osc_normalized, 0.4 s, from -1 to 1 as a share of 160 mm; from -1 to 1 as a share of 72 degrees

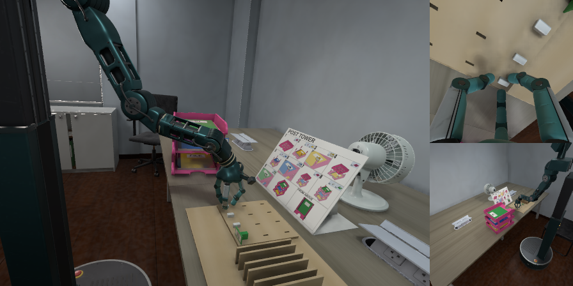R 515 -175 790, 0 0 -100, -100 4 0, 30, tips 0 -23 153, 20 11 153, -20 12 153. Base. Camera 215 -824 1211, 33 90 -27, 94 -32 7

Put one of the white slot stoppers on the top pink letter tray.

[-0.002, -0.004, -0.032, 0.000, 0.000, 0.000, 0.59, 0.000, 0.000, 0.000, 0.000, 0.000, 0.000, 0.000, 0.000, 0.000, 0.000, 0.000, 0.000]
